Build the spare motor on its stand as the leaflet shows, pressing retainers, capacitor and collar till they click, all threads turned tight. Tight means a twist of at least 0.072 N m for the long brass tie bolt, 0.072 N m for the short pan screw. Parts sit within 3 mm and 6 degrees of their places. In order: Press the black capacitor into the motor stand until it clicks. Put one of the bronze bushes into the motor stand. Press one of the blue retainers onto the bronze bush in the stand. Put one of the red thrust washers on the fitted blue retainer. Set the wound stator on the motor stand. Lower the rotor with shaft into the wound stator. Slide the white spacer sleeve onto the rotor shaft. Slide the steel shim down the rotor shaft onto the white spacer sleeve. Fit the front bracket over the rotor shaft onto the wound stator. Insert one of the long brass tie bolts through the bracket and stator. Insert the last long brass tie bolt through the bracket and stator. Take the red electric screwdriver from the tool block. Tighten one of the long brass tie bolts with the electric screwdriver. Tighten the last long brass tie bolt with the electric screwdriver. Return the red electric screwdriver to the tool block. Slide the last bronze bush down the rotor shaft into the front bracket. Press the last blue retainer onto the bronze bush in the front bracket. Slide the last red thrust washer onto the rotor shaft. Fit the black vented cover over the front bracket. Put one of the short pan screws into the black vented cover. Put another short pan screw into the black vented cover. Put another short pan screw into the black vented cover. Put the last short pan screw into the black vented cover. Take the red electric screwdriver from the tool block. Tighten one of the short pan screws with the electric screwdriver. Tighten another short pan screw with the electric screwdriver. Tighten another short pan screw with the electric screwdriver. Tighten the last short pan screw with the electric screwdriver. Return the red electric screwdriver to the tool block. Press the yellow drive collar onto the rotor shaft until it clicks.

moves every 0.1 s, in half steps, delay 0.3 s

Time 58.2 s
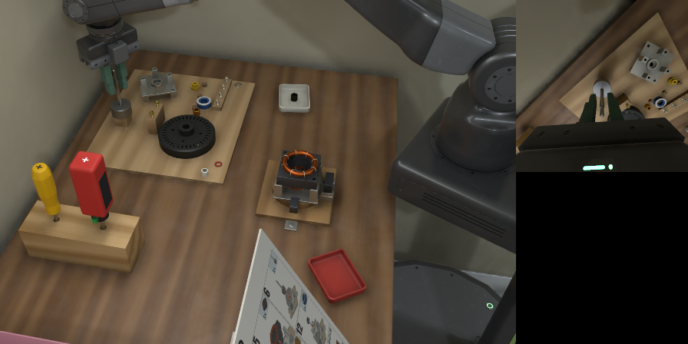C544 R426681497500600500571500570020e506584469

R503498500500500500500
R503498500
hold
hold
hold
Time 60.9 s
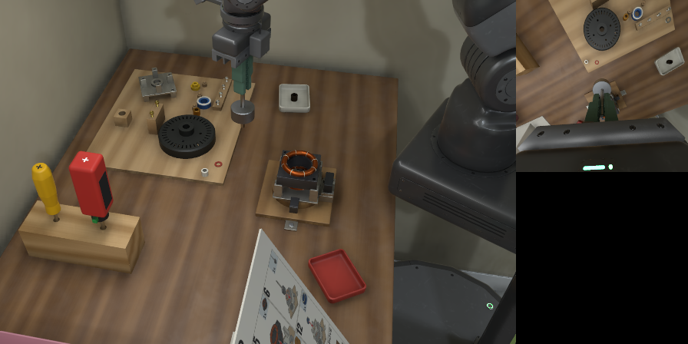C544 R498653459500600500550500587007e568530450

R564552469499494498500
R534558483
R511544495
R501524502
R501506502
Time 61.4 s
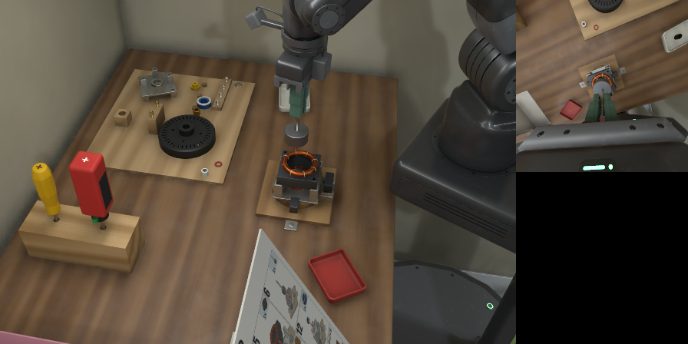C544 R520660448500600500542500591007e575528447

hold
hold
hold
hold
hold
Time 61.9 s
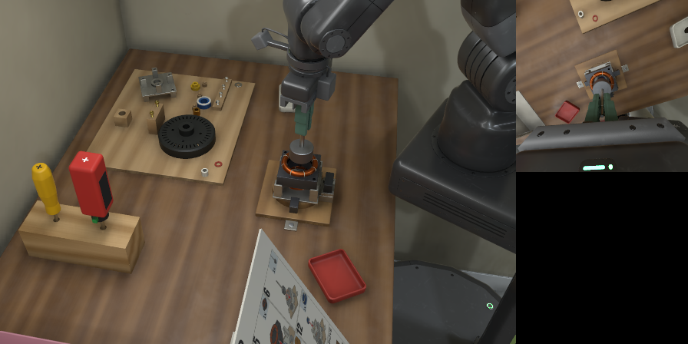C544 R520664448500600500542500591007e572529446

R500498500
hold
R501498502
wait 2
R501510502
R501524502
R501534502
R501536502
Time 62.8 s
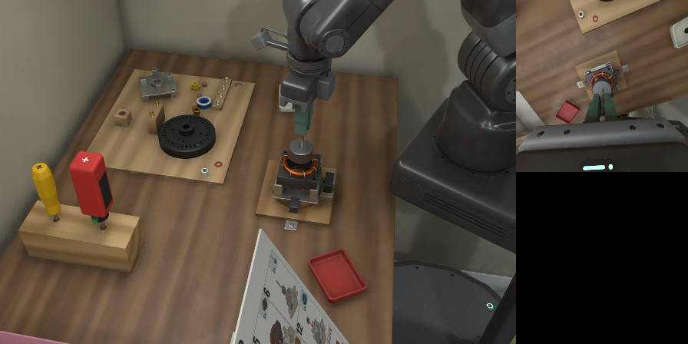C544 R520665448500600500542500591007e571530446

R501524502
R501510502
R503504500
R503504500
hold
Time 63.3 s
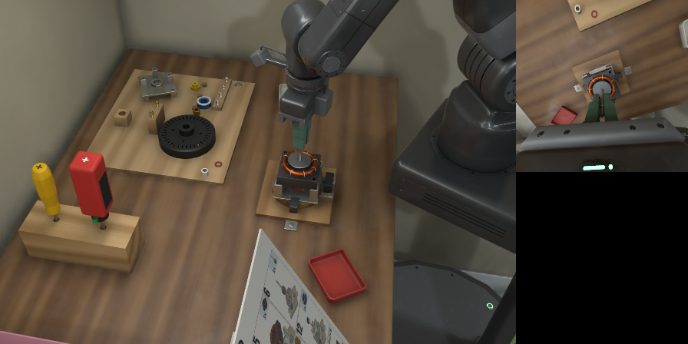C544 R519673448500600500542500591007e562533443

R501500502
hold
hold
R503504500
R503510500
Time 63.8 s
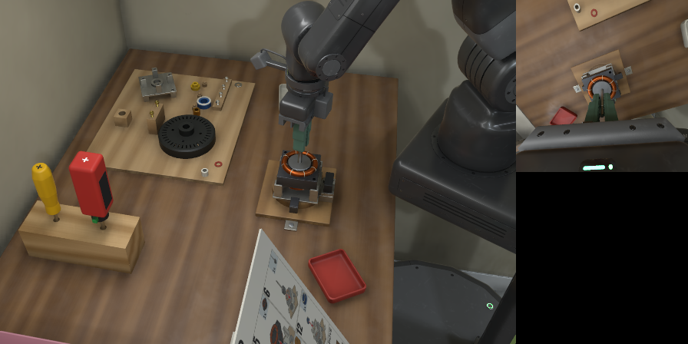C544 R519674448500600500542500591007e561533443

R501510502
R501504502
hold
hold
R500500500500500500510
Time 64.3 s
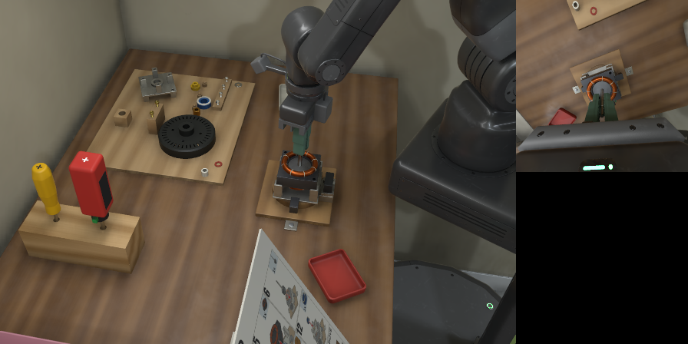C544 R520677448500600500542500591007e559534442

R500500500500500500507
hold
hold
R503486500
R503458500
R501434502
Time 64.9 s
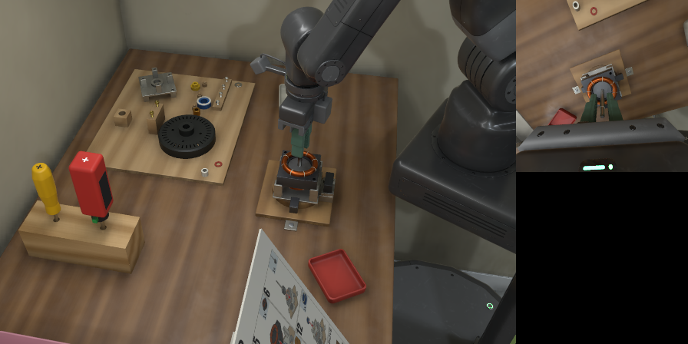C544 R519677448500600500542500591016e559534442

R500422503
R480440507500498500511
R449480512500494500500
R427522515502492499500
R423552516502492499500
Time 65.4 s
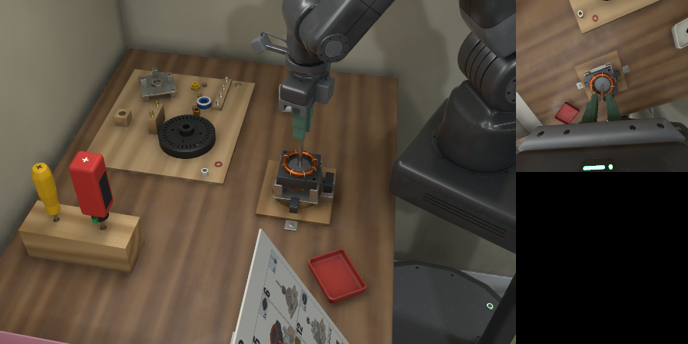C544 R519662448500600500542500591014e574529447

R427564518500492500500
R428564517498492501500
R430564516500492503500
R428564517501492502500
R428564517501492502500
